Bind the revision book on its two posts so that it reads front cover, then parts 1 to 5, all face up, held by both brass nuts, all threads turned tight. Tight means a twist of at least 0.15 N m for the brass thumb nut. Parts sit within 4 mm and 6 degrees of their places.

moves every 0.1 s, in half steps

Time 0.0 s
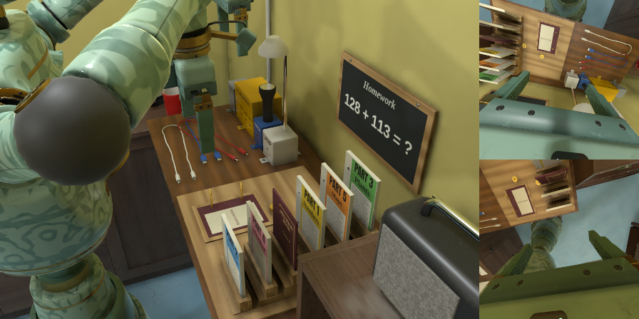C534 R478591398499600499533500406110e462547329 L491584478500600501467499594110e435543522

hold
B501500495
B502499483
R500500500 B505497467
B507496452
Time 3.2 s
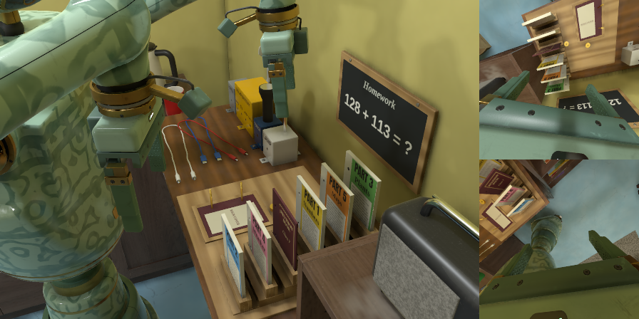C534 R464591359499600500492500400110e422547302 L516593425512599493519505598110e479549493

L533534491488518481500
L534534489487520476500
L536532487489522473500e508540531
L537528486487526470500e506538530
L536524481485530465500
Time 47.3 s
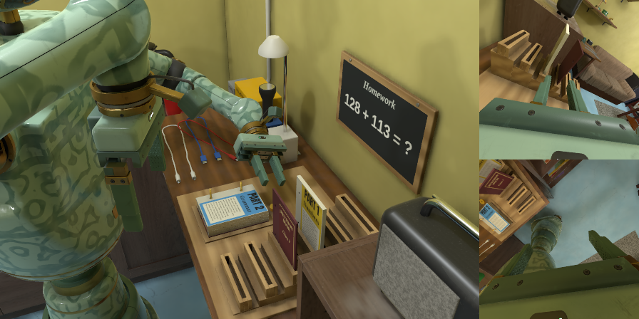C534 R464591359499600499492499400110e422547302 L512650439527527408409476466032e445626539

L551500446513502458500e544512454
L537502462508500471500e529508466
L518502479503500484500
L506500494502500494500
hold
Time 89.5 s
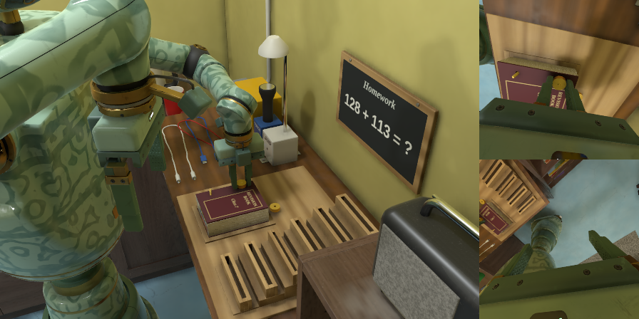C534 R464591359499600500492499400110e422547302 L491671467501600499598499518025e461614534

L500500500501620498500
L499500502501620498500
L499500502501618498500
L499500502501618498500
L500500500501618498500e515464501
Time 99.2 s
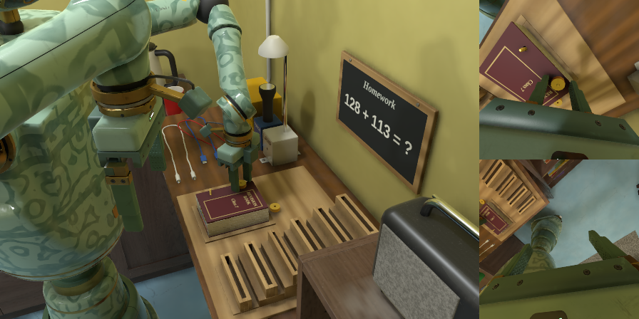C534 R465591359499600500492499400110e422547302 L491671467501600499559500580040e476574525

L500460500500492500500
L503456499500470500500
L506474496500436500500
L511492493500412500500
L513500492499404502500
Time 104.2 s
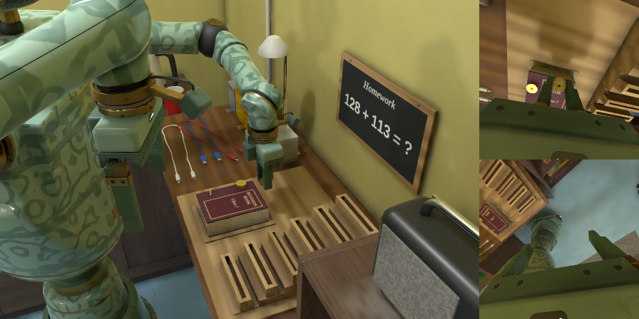C534 R465591359499600500492500400110e422547302 L504663458502600499540499408023e476595524

L415490501499432502500
L411500500499416502500
L413500501499412502500
L415500500501412503500
L422500500501418503500
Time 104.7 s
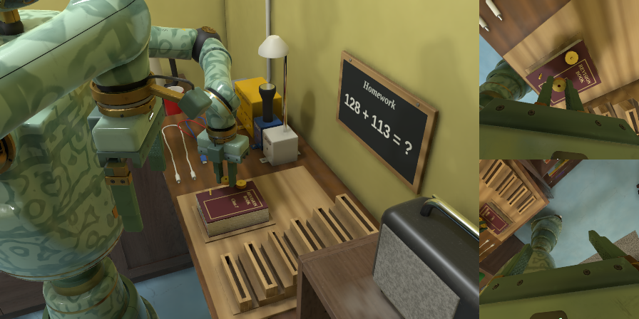C534 R464591359499600500492500400110e422547302 L481662459501600499593498463023e470602531

L434500500500434500500
L453500500500452500500
L475500500499474502500
L492500499499490502500
hold
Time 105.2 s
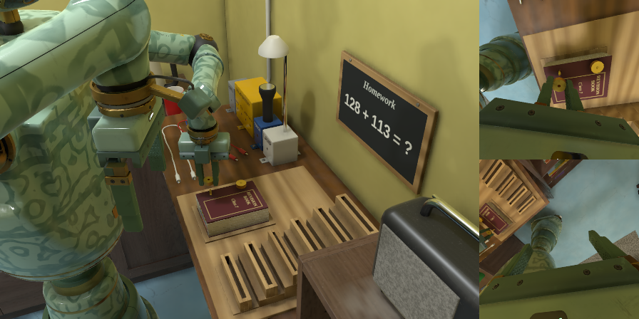C534 R465591359499600500492500400110e422547302 L472662459501600499600499493023e467607532

hold
hold
L499502502500494500500
L499506502500484500500
L499508504500480500500
L499508504500480500500
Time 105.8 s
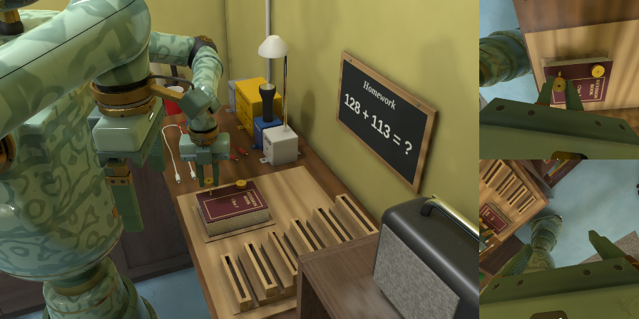C534 R465591359499600500492500400110e422547302 L472664460501600499600499502023e466608532

L499508502500480500500
L499506502500478500500
L499506502500478500500
L499508504500480500500
L499508504500480500500
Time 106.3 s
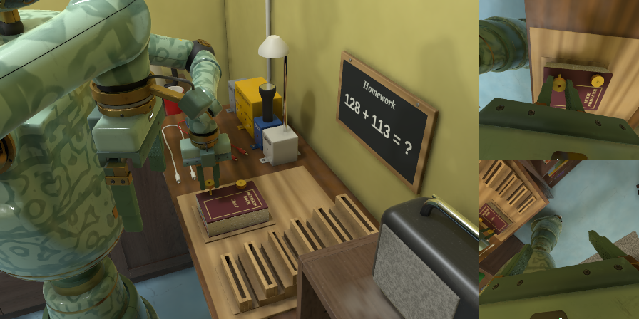C534 R465591359499600500492500400110e422547302 L472666460501600499598499522023e464611533

L499510502500482500500
L499514502500490500500
L500516500
L498512499
hold
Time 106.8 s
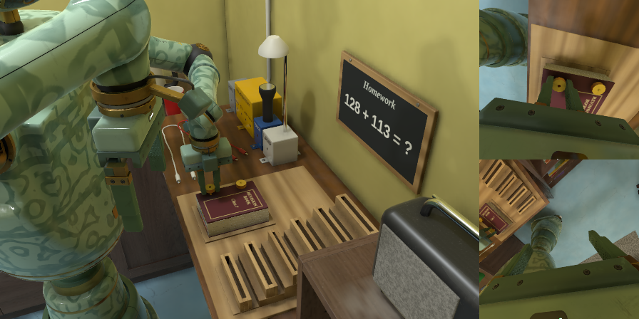C534 R465591359499600500492500400110e422547302 L472669461501600499595500530023e462613533

hold
L500498500
L500500500
L500506500
L500512500500508500500
L500508500500550500500
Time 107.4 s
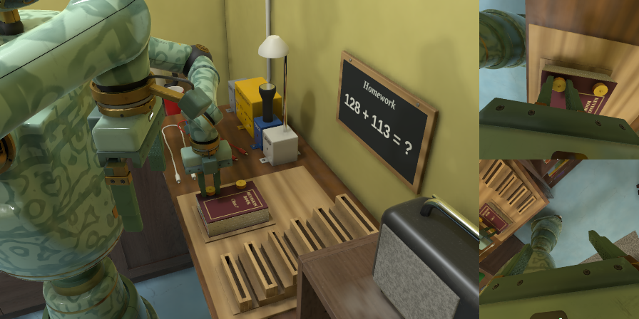C534 R464591359499600500492499400110e422547302 L472671461501600499597500523023e462614533

L500502500501594498500e519468500
L502502501501614498500
L502502501500618500500
L502502501500618500500
L502502501501618498500
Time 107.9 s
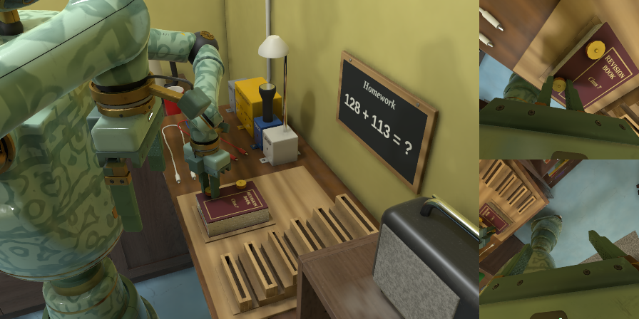C534 R464591359499600500492499400110e422547302 L472671460501600499567499426023e467605532

L502502501501620498500e521458495
L502502501500620500500
L502502501500620500500
L502502501498618499500
L503502499498620499500
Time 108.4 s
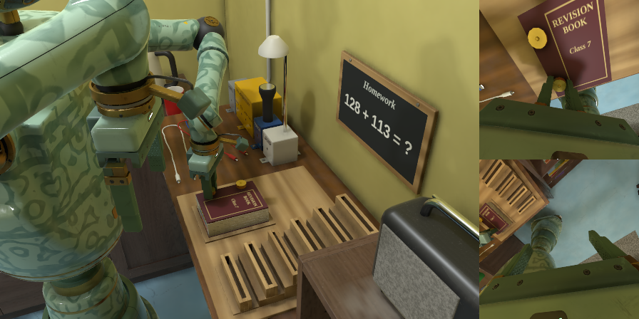C534 R464591359499600500492500400110e422547302 L472671460501600499463499407023e472595530

L503502499500620500500
L503502499500620500500e517460481
L502502501498618499500
L502502501498618499500
L502502501501618498500
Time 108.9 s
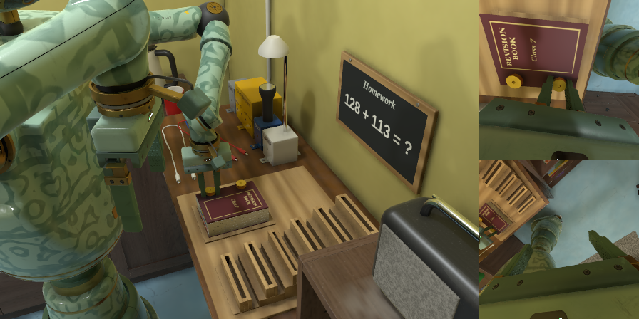C534 R464591359499600500492499400110e422547302 L472671460500600499400500493023e476585526

L502502501501620498500e516456474
L502502501501620498500
L502502501501620498500e510468478
L502502501500618500500e505488487
L501502503500620500500e502494494
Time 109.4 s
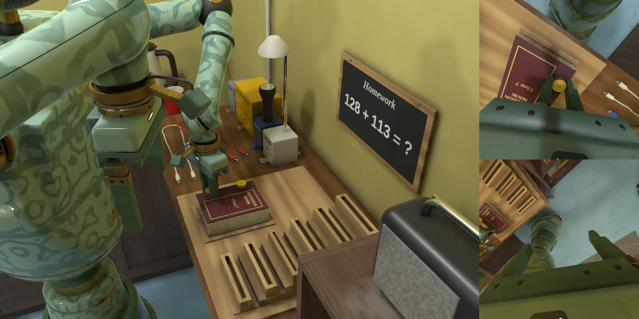C534 R464591359499600500492499400110e422547302 L472671460501600499450501587023e478576521

L501502503500620500500e501498498
L501502503500620500500e499502502
L501502503500612500512e499502502
L501502503500568500500
L500500500500524500500
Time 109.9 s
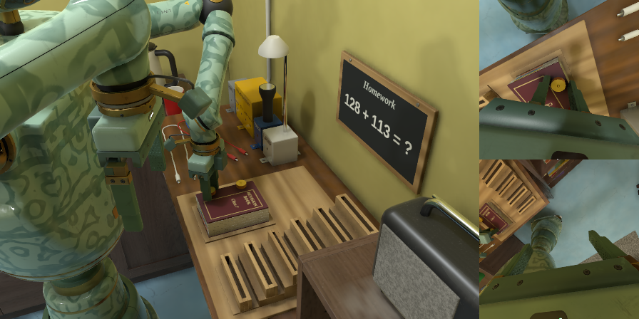C534 R465591359499600500492499400110e422547302 L472672460501600499534501594035e478575520

hold
L498500499500492500500
L498500499500450500500
L500498500500406500500
L500498500500386500500
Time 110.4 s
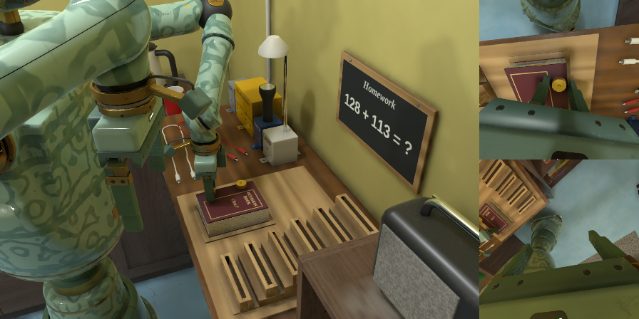C534 R465591359499600500492500400110e422547302 L472671460501600499489501599035e478578522

L500500500500382500500
L498498499500380500500
L500498500501380498500
L500498500501382498500
L500500500498382499500
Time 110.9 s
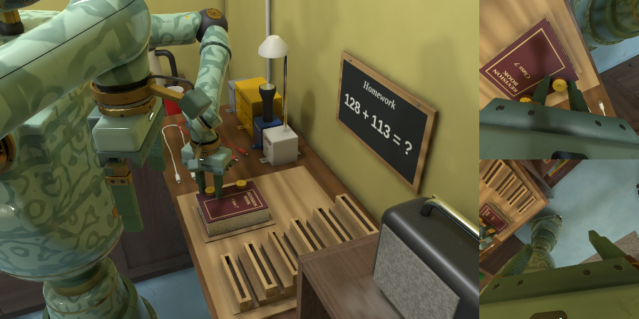C534 R464591359499600500492500400110e422547302 L472671460501600500410501543035e474589528

L500500500498382499500
L500498500500380500500
L500498500500380500500
L498498499500380500500
L498500499500382500500
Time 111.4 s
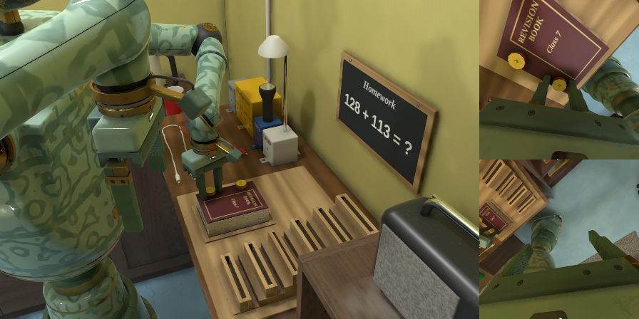C534 R465591359499600500492500400110e422547302 L473671460501600499429500429035e470599531

L500500500500382500500
L500498500500382500500
L498498499500382500500
L498500499500382500500
L498498499500380500500
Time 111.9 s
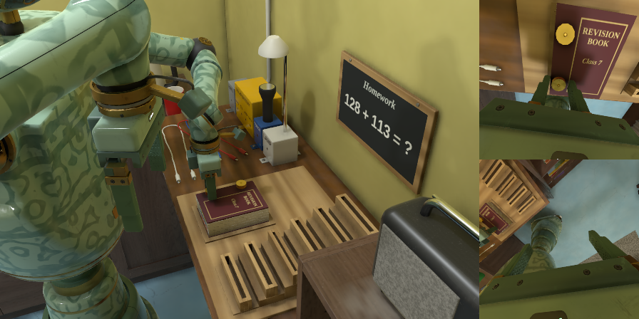C534 R464591359499600500492500400110e422547302 L473671460501600499533498406035e465609533

L498498499502382501500e488526498
L498500499502382501500e496512499
L500500500500380500500e498504499
L500498500500382500500e496506501
L500498500500382500500
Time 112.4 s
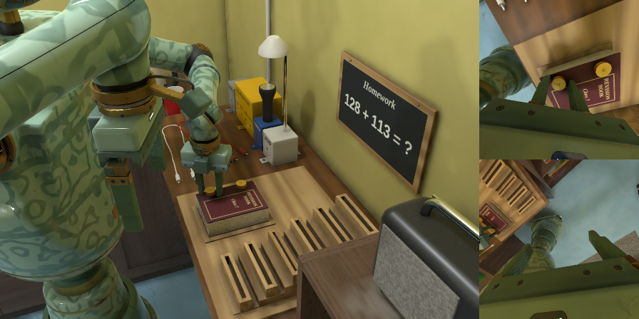C534 R465591359499600500492500400110e422547302 L473670460501600499599499488035e463613533

L498498499500388500484
L498498499500432500500
L498500499500476500500
L500500500
L500500500500508500500
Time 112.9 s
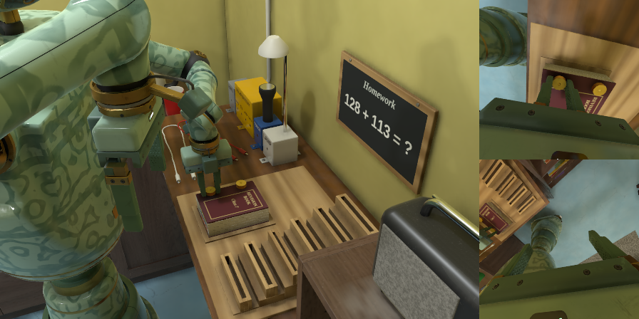C534 R464591359499600500492499400110e422547302 L472670460501600499595499530025e460618532

L500500500500550500492
L500500500500596500500
L500500500500616500500
L500500500500618500500
L500500500501620498500
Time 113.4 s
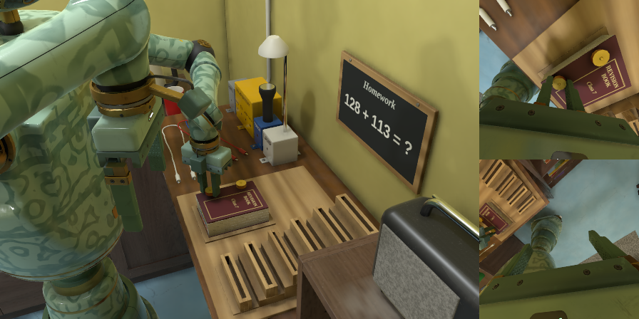C534 R464591359499600500492499400110e422547302 L472670460501600499582499442025e464611533

L502500501501620498500
L502500501501618498500e522458497
L502500501501618498500
L502500501500618500500
L502500501500618500500
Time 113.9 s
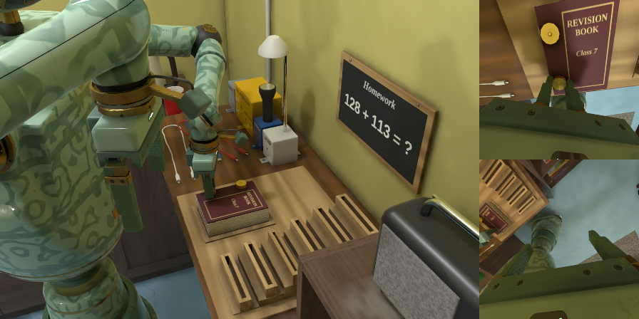C534 R464591359499600500492499400110e422547302 L472670460500600499484499401025e469600532

L502500501498618499500
L502500501498618499500
L502500501499620497500
L502500501499620497500e515458486
L502500501500620500500
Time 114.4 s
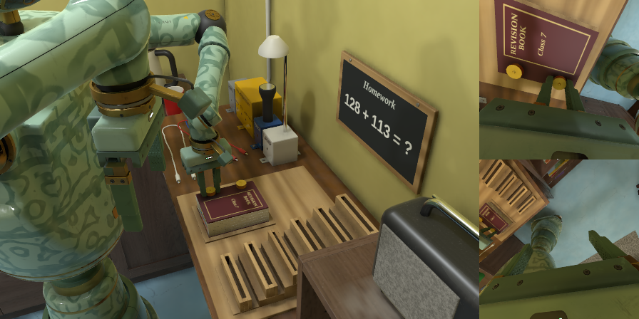C534 R464591359499600500492499400110e422547302 L472670460501600499404500472025e473590529

L502500501501618498500
L502500501501618498500
L502500501501618498500
L502500501501620498500
L502500501501620498500
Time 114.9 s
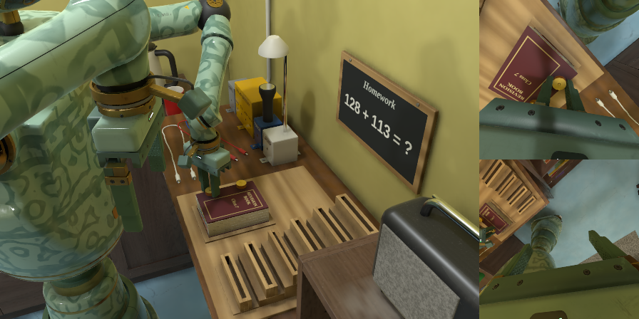C534 R464591359499600500492499400110e422547302 L472670460500600499433501574025e477580524

L502500501501618498500
L500500500501618498500e508474484
L499500502500620500500e502492494
L499500502500612500510e501494498
L499500502500570500500
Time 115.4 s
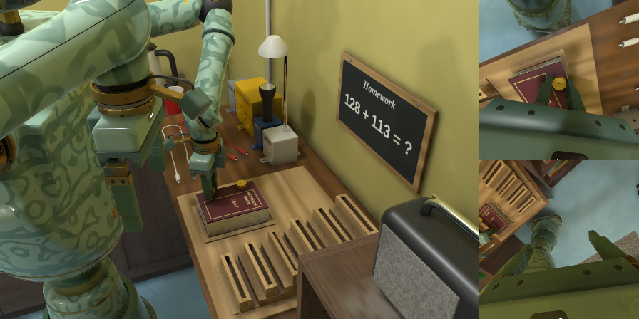C534 R464591359499600500492500400110e422547302 L472670460501600499531501595035e478574521

Le500502500
L500500500500504500500
hold
hold
hold
L498498499500450500500
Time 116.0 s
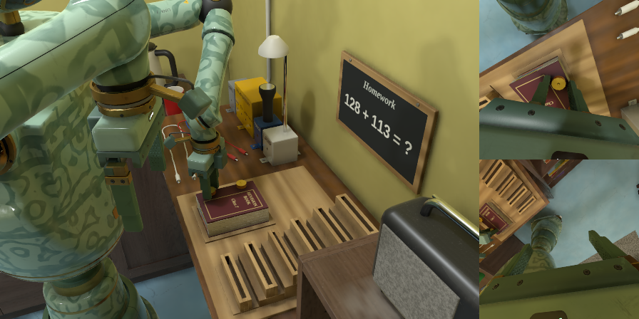C534 R464591359499600500492500400110e422547302 L472671460501600499535501594035e478574521

L498498499500400500500
L500500500500382500500
L500500500500382500500
L498500499500380500500
L498500499500382500500
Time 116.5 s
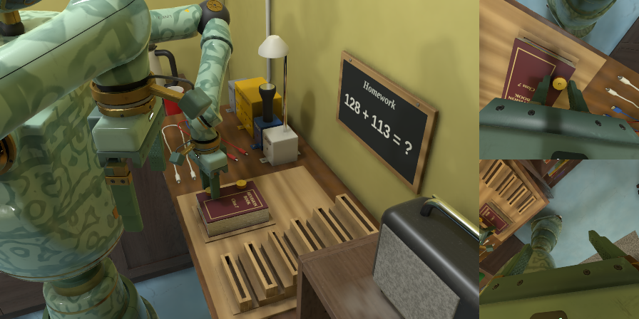C534 R465591359499600500492500400110e422547302 L473670460501600499437501578035e476584526

L500500500500382500500
L500500500500382500500
L498500499500380500500
L498500499501382498500
L500500500501382498500
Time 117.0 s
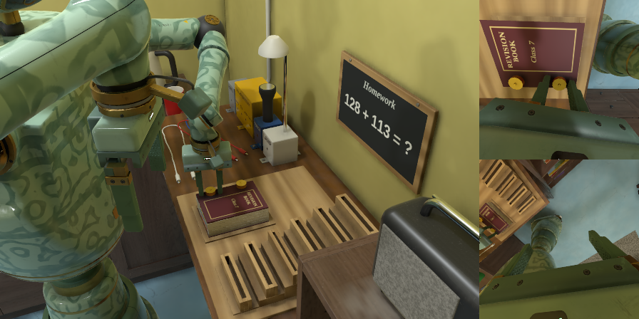C534 R465591359499600500492500400110e422547302 L473670460501600499403500477035e472595530

L500500500500382500500
L498500499500382500500
L498500499500382500500
L498500499500382500500
L500500500500380500500
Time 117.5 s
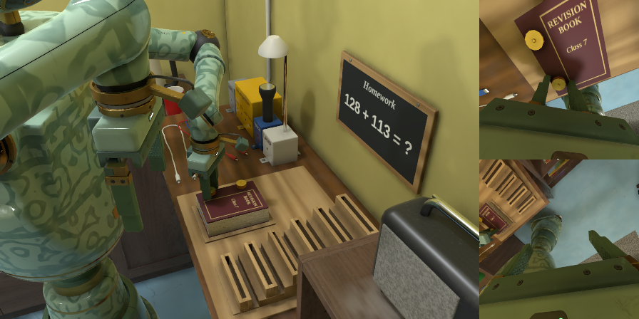C534 R465591359499600500492500400110e422547302 L472670460500600499477499403035e467605532

L500500500500380500500
L500500500500380500500
L498500499500382500500e484528498
L498500499500382500500e492514497
L500498500502382501500e499504497
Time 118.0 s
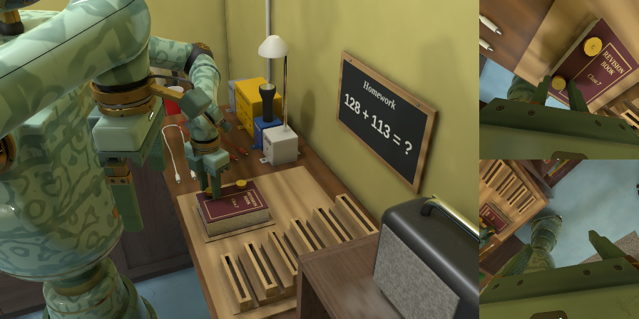C534 R464591359499600500492500400110e422547302 L472671460501600499578498438035e463613533

L500498500502382501500e501502498
L498500499500380500500
L498500499500388500484
L500500500500430500500
L500500500500476500500
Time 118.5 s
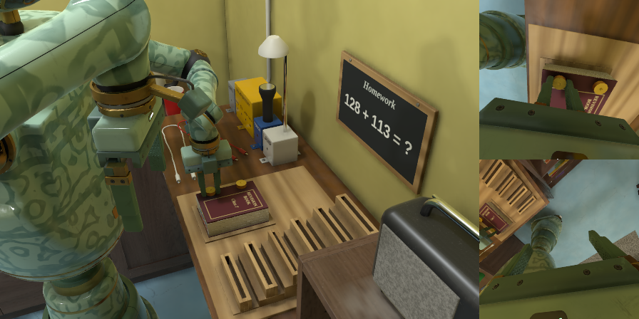C534 R464591359499600500492499400110e422547302 L473670460501600499596499529024e461617532

hold
L500500500500510500500
L500500500500550500493
L500500500500594500504
L500500500500616500500
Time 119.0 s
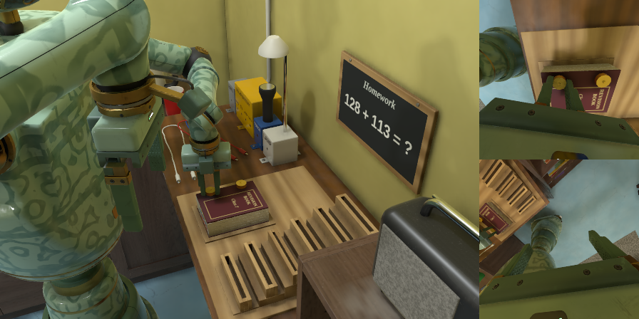C534 R464591359499600500492499400110e422547302 L472670460501600499600499495023e462614532

L499500502500620500500
L502500501501620498500e523456502
L502500501501620498500
L502500501499620497500
L502500501499618497500
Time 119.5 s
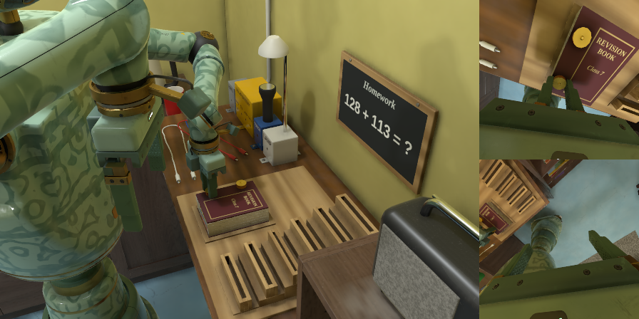C534 R464591359499600500492499400110e422547302 L472670460500600499539499408023e468604532

L502500501499620497500
L504500499501620498500
L503500499500620500500
L503500499498620499500
L503500499498620499500e517458489
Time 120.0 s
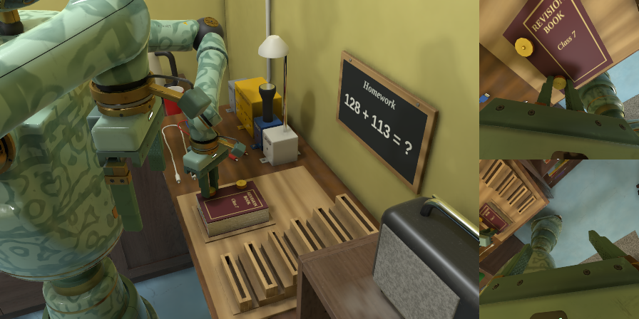C534 R464591359499600500492499400110e422547302 L472670461500600499434500425023e472594530

L503500499498620499500
L503500499499620497500
L503500499499620497500
L501500498500620500500
L501500498500620500500
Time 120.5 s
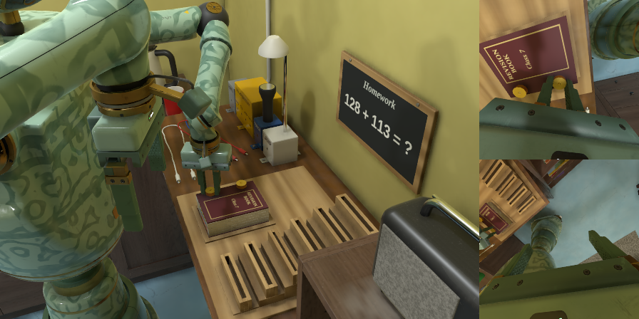C534 R464591359499600500492499400110e422547302 L472671461501600499404501527023e476584526

L501500498500618500500e514458473
L501500498500618500500
L500500500500618500500
L500500500501620498500e505486487
L500500500501620498500e501500496
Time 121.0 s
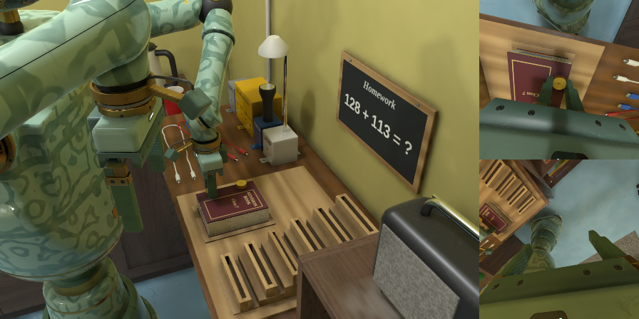C534 R464591359499600500492500400110e422547302 L473671460501600499482501598023e478575521

L499500502500612500512e499504502
L499500502500568500500
L499500502500524500500
hold
L498500499500492500500
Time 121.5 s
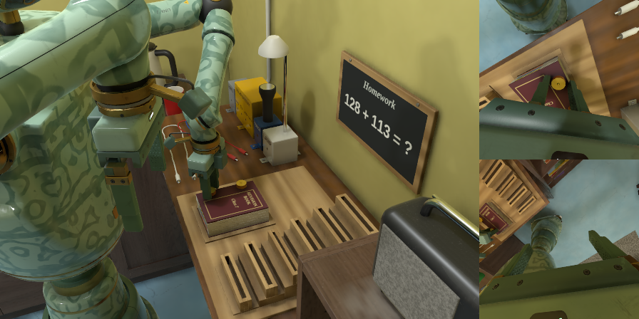C534 R465591359499600500492500400110e422547302 L473671461501600499535501594035e478575521

L498500499500450500500
L498498499500404500500
L500498500500384500500
L500500500500382500500
L498500499500382500500
